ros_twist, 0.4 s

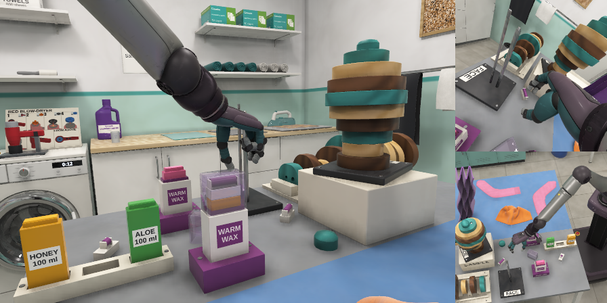R 676 -302 154, 25 -2 -97, 73 -65 20, 43, tips 15 18 124, 24 76 126, 6 76 126, -10 40 66, -21 39 60. Camera 90 -460 270, 94 30 -16, 30 -95 -4

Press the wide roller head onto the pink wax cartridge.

twist: {linear: {x: 0.028, y: -0.074, z: -0.048}, angular: {x: 0.14, y: -0.03, z: -0.72}}
gripper: {position: 0.044}
thumb: {thumb_x: 0.000, thumb_y: 0.000, thumb_z: 0.000}
index: {index_x: 0.000, index_y: 0.000, index_z: 0.000}
middle: {middle_x: 0.000, middle_y: 0.000, middle_z: 0.000}
ring: {ring_x: 0.000, ring_y: 0.000, ring_z: 0.000}
little: {little_x: 0.000, little_y: 0.000, little_z: 0.000}
